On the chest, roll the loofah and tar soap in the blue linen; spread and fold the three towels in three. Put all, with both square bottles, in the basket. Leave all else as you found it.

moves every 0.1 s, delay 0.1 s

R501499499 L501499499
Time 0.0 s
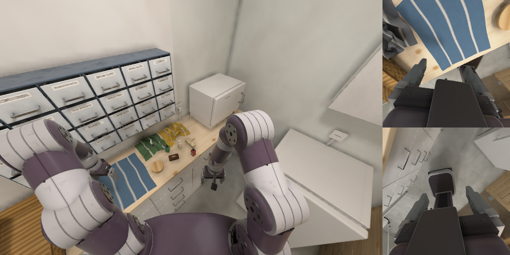C543 R523677334500600500600500502094e530553312 L386661331499600500600501501094e416551299 E499544

E508500
E528502
E558504
E590506
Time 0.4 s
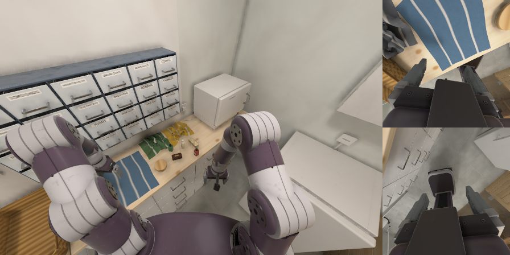C543 R529676332500600500600500495094e535553309 L392661338500600500600500495094e420551304 E503544

E618507
E638509
E651509
E653510
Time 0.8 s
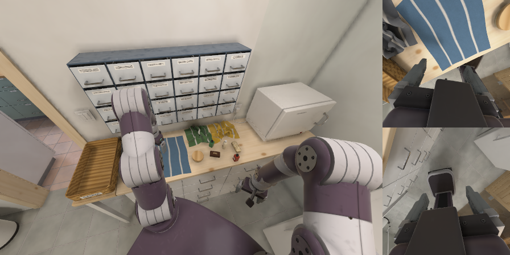C545 R572676304500600500585500447094e565553281 L455661376500600500585500447094e463550332 E532546

E644509
E625508
E599506
E566504
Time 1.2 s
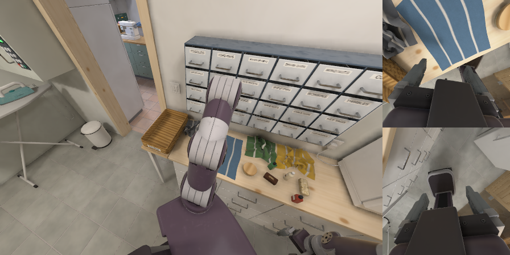C547 R596675248500600500539500408094e578552233 L542660374500600500538500408094e523550334 E567548

hold
hold
hold
hold
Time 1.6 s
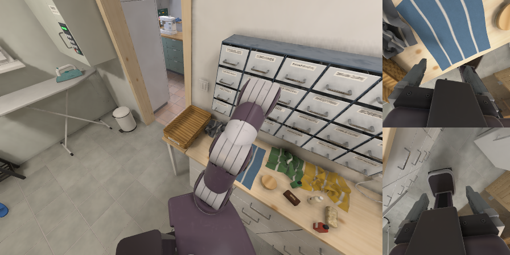C548 R596675231500600500523500403094e576552219 L564660365500600500522500402094e539550328 E577549

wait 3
B500500503
B501502511
B503504523
B504506535
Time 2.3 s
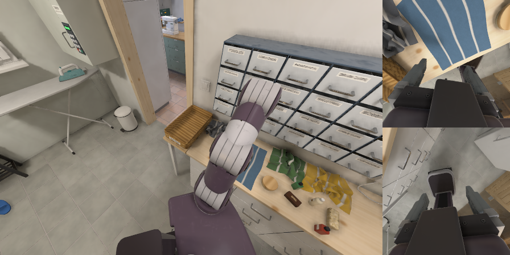C548 R596675231500600500523500403094e576552221 L564660365500600501522501402094e539550329 E577549

B505508545
B506510554
B507511563
B508512569
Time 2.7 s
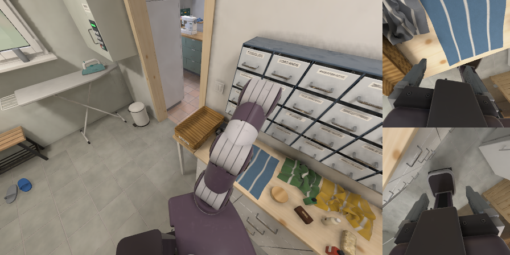C548 R596675231500600500523500403094e575552220 L564660365500600501522501402094e539550328 E577549

B508512573
B508513576
B508513577
B508513575
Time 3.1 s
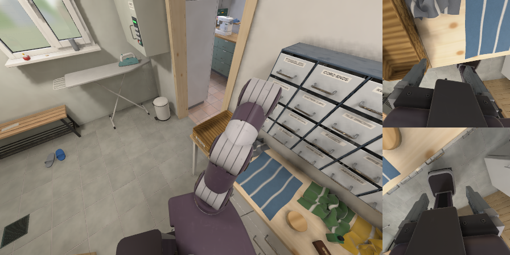C548 R596675231500600500523500403094e575552219 L564660365500600500522500402094e539550328 E577549

B508512571
B507511565
B507510558
B506509550
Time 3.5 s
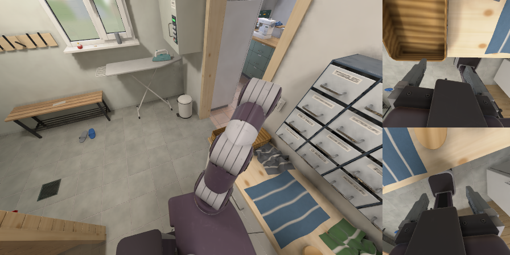C548 R596675231500600500523500403094e575552219 L564660364500600500522500402094e539550327 E577549

B504507539
B503505529
B502503517
hold
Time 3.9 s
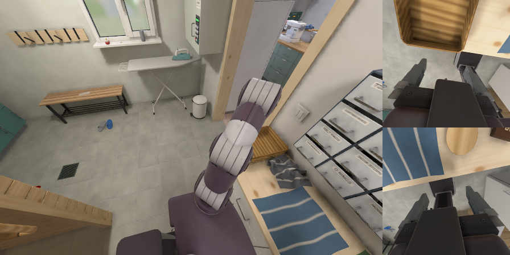C548 R596675231500600500523500403094e576552219 L564660364500600500522500402094e539550327 E577549

hold
hold
hold
hold
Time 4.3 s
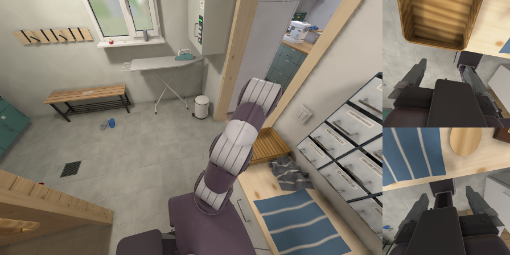C548 R596675231500600500522500403094e576552219 L564660364500600500522500402094e539550328 E577549

L499499499 E496500
E479501
E451502
E419503
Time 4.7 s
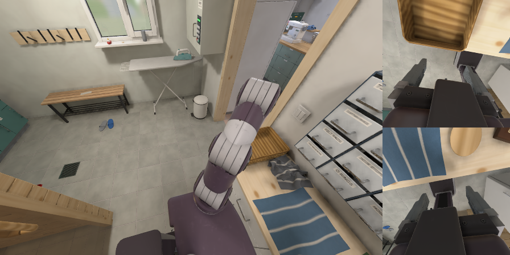C548 R596675236500600500527500404094e576552223 L558660367500600500527500404094e535550330 E575549

E389504
E366505
E352506
E348506
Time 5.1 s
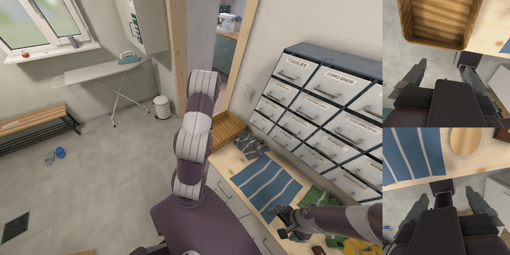C549 R586675284500600500569500428094e574552263 L490660382500600500569500427094e488549338 E547550

E354506
E369505
E394504
E426502
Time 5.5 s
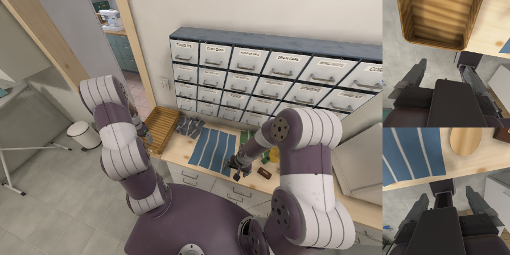C551 R542675328500600500598500481094e545551305 L407660353500600500598500481094e431549316 E511551

hold
hold
hold
hold
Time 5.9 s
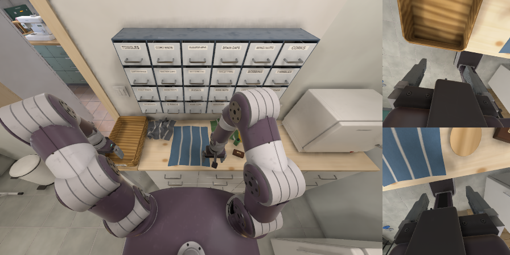C551 R524675336500600500600500500094e531551313 L387660334500600500600500500094e417549302 E500552

hold
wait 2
R508499500
R516499502
R526500506
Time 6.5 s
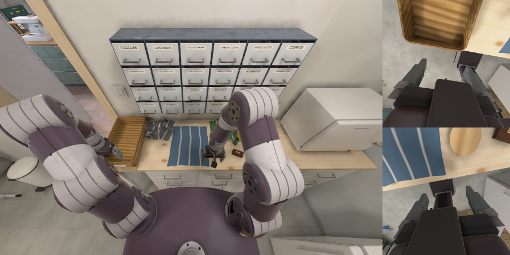C551 R526675336500600500600500501094e533551314 L387660334500600500600500500094e417549302 E500552

R535500509
R540499510
R540499510
R540500510
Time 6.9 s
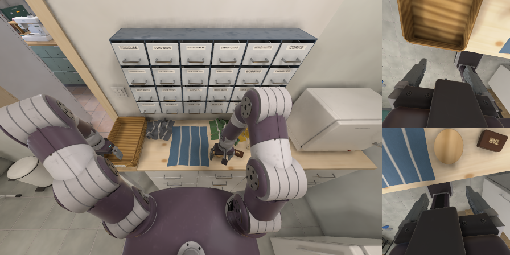C551 R541675341499600500600501501094e544552316 L387660334500600500600500500094e417549302 E500552

R540500510
R540499511
R540499511
R540500511
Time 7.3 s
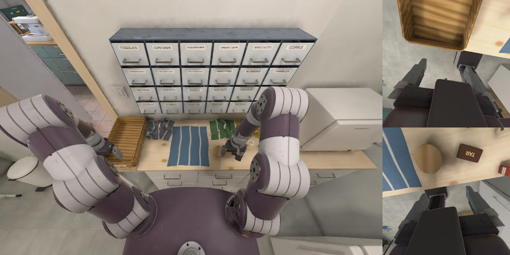C551 R558675346499600500600501501094e554554317 L387659334500600500600500500094e417549302 E500552

R539500510
R539499511
R539499511
R540500511
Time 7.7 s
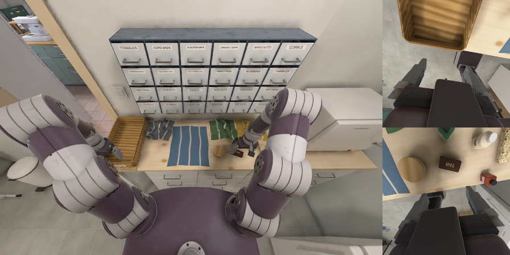C551 R572675350499600500600501501094e562556318 L387659334500600500600500500094e417549302 E500552

R539500512
R539501512
R539501512500501499492
R538503512
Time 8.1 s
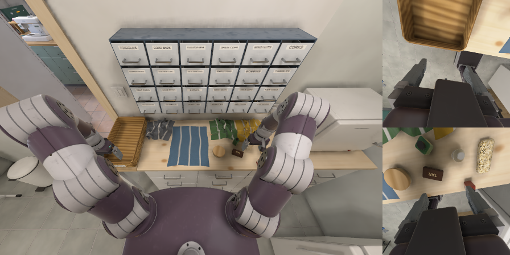C551 R589675356499600500600501501094e571561320 L387659334500600500600500500094e417549302 E500552

R538505512500500500496
R539508512
R538510512501500499500
R537510512
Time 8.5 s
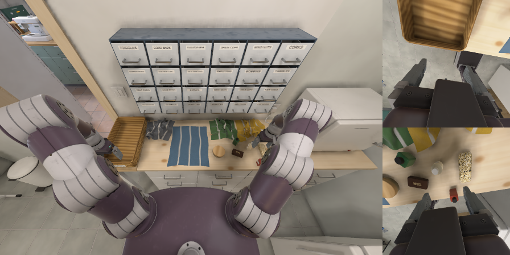C551 R608678362499600499600501500082e583572322 L387659334500600500600500500094e417549302 E500552

R536510512501500499494
R528508509
R517504506
R508501502
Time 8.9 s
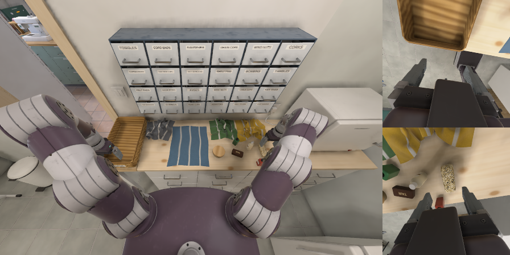C551 R621682367499600500600501500076e589581324 L386659334499600500600501500094e416549301 E500552

R502500500500500499500
hold
hold
hold
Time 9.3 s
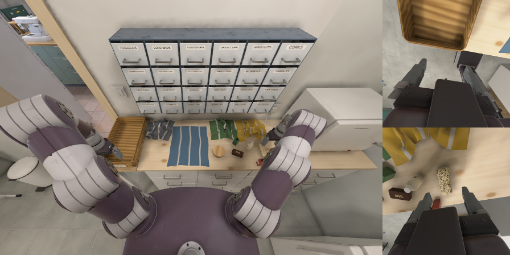C551 R623683367500600500600500500076e589582324 L387659334499600500600501500094e417549302 E500552

hold
R499498499
hold
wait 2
R500503499
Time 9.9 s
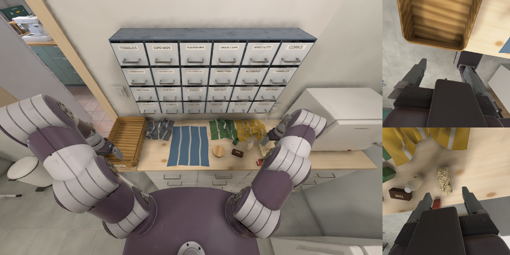C551 R623682367500600500600500500076e589582324 L387659334499600500600501500094e417549302 E500552

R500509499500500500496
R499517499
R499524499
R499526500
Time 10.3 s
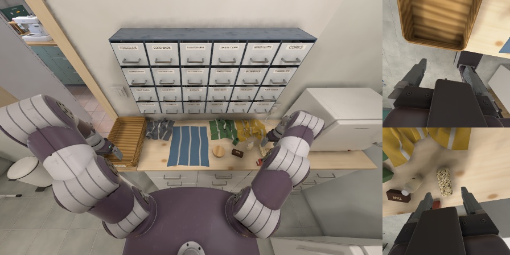C551 R622688367500600500600500500072e590587326 L387659334499600500600501500094e417549302 E500552

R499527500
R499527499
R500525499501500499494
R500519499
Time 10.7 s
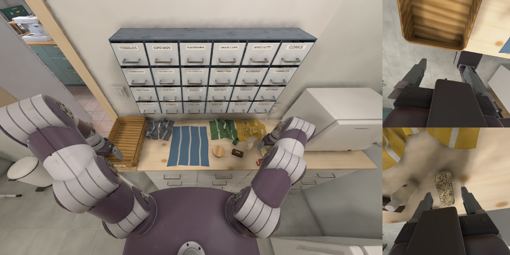C551 R622699368499600500600501500072e591594327 L386659334499600500600501500094e416549301 E500552

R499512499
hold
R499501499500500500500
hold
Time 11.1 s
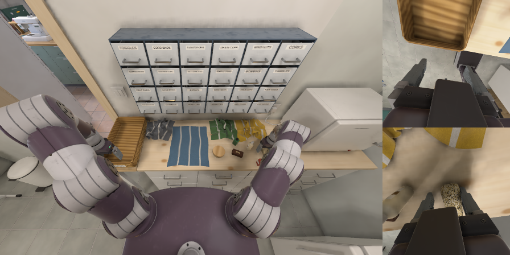C551 R622705368500600500600500500066e592599328 L386659334499600500600501500094e417549302 E500552

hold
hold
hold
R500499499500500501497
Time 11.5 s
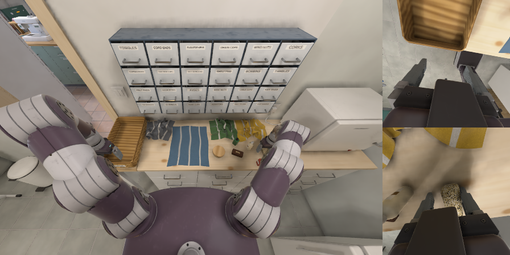C551 R622705368500600500600500500066e591599328 L386659334499600500600501500094e416549302 E500552

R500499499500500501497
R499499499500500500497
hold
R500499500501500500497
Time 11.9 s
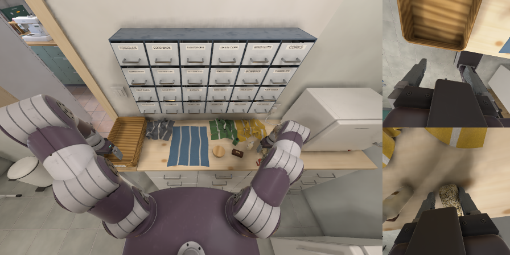C551 R622705368500600500600500500060e592599328 L386659334499600500600501500094e416549302 E500552

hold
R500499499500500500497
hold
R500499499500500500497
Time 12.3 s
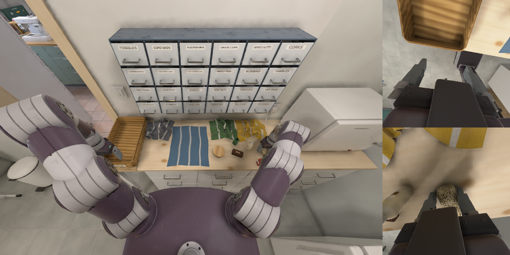C551 R622705368500600500600500500054e592599328 L386659334499600500600501500094e416549302 E500552

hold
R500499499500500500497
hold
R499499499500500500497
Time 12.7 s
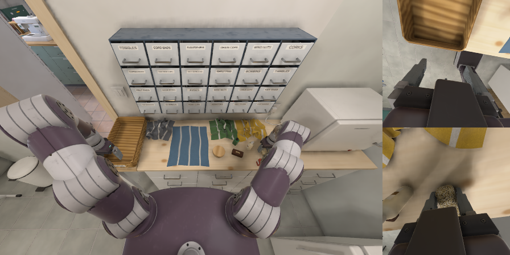C551 R622705368500600500600500500048e592599328 L386659334499600500600501500094e417549302 E500552

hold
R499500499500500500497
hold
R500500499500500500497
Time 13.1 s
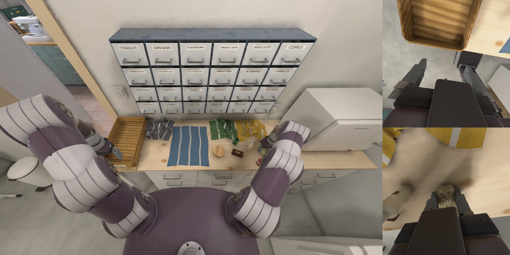C551 R622705368500600500600500500043e592599328 L387659334499600500600501500094e417549302 E500552

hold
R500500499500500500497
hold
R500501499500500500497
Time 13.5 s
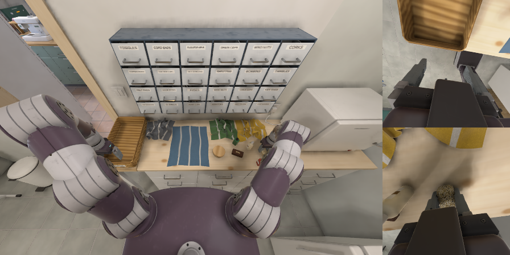C551 R622705368500600500600500500039e592599328 L387659334500600500600500500094e417549302 E500552

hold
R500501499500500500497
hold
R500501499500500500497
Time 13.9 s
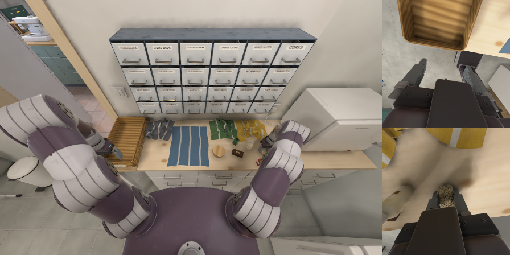C551 R622705368500600500600500500036e592599328 L387659334500600500600500500094e417549302 E500552

R500497499500500500497
R500490499500500500497
R500478499500500500497
R500466499500500500497
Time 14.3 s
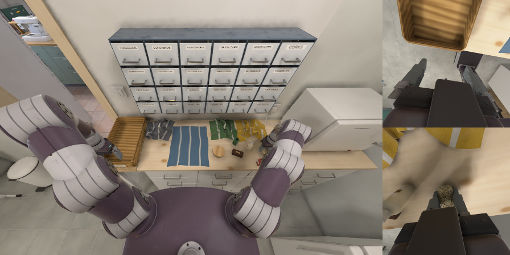C551 R622700368500600500600500500033e591595327 L386659334499600500600501500094e416549301 E500552

R498461498500500500497
R495461498500499501497
R487463498500497501497
R476466498500495500497
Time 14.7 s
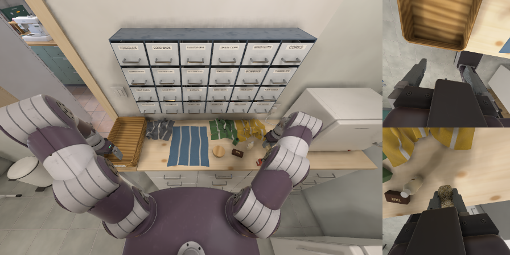C551 R620684367500600501600500502031e588581325 L386659334499600500600501500094e416549302 E500552

R469474498499493500497
R466486498499491501497
R466495499500490501497
R468498500500488500497
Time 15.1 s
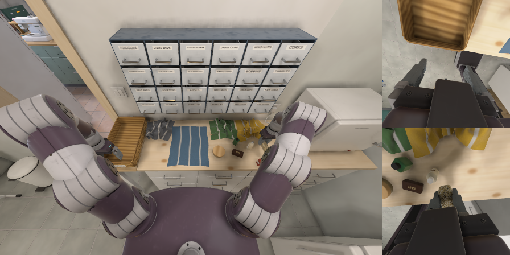C551 R608677367500600500599500513030e581573324 L387659334499600500600501500094e417549302 E500552

R468499500500487500497
R467499500500486501497
R466499500500485501497
R465499500500484501497
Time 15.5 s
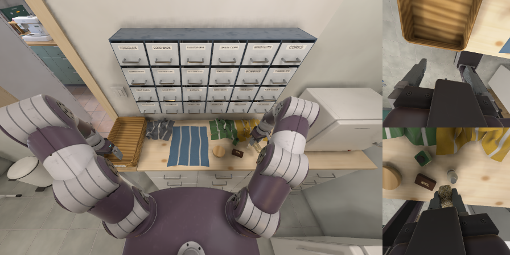C551 R591677367500600501593499536030e571567325 L387659334499600500600501500094e417549302 E500552

R465499500500484501497
R465499501500484500497
R465499501500485500497
R464499500499486501497
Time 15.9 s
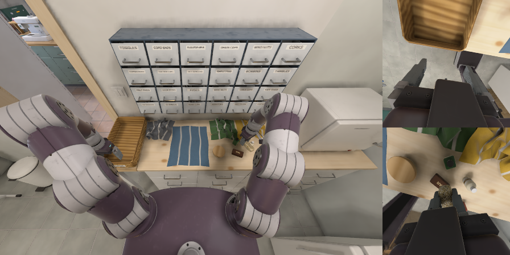C551 R576677368501600500582499557029e562565326 L387659334499600500600501500094e417549302 E500552

R464499500500486501497
R463499501500486501497
R462500501500487501497
R461501501500487500497
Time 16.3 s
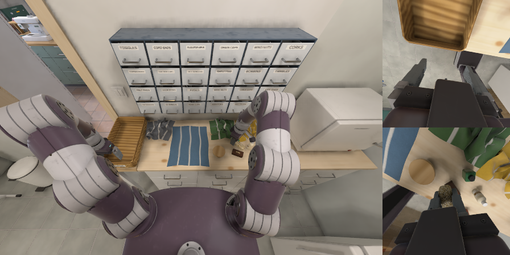C551 R559677368500600500568500573029e553563327 L387659334499600500600501500094e417549302 E500552

R460501501500487500497
R460501501500487501497
R459502501500486501497
R458503501500486501497
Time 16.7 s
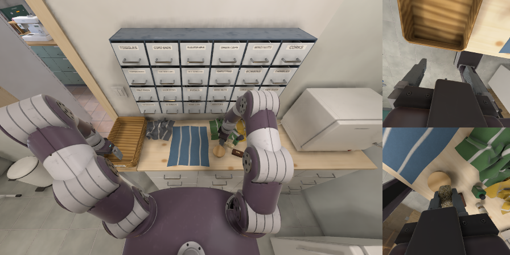C551 R541678369501600500552500586029e542564329 L387659334499600500600501500094e417549302 E500552

R458503501500487501497
R459503501500487501497
R459504502501487501497
R460505502501488501497
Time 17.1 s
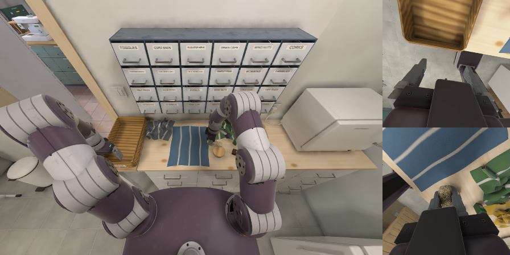C551 R522680370501600500533500594029e531566329 L387660334499600500600501500094e417549301 E500552

R460505501500489501497
R460505501500489501497
R462506501500490501497
R463507501500491501497
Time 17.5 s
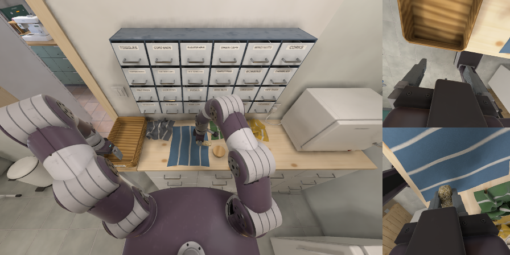C551 R507682370501600500519500598029e523569330 L387660334500600500600500500094e417549302 E500552

R464507501500492501497
R466508500501492501497
R466513500501493501497
R465521500500494501497
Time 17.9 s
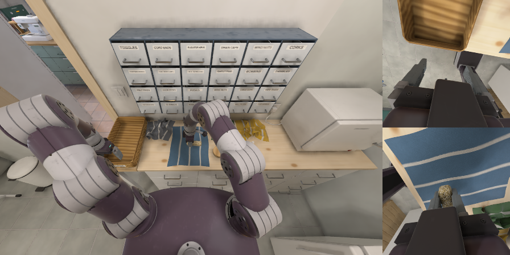C551 R491686370500600500506500600029e513575330 L387660334499600500600501500094e417549301 E500552

R471527500500495501497
R483532500501497501497
R493530500501499501497
R498523500
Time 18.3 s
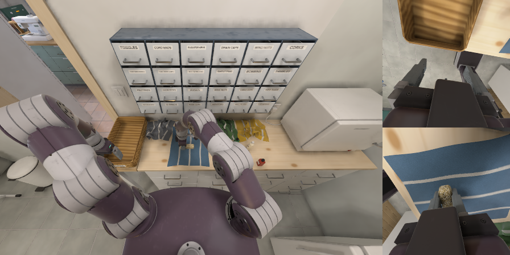C551 R480699370500600500499500600029e505587331 L387660334500600500600500500094e418549301 E500552

R501513500501501500497
hold
R501500500500500500500
hold
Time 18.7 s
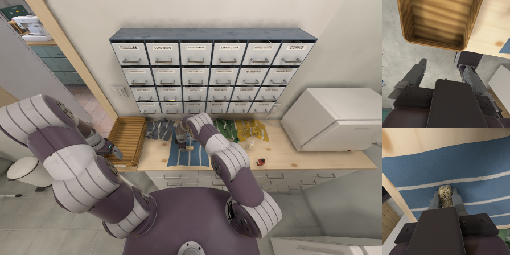C551 R480704370500600500500500600029e504593333 L387660334500600500600500500094e417549301 E500552

hold
R501499499500500500529
hold
hold
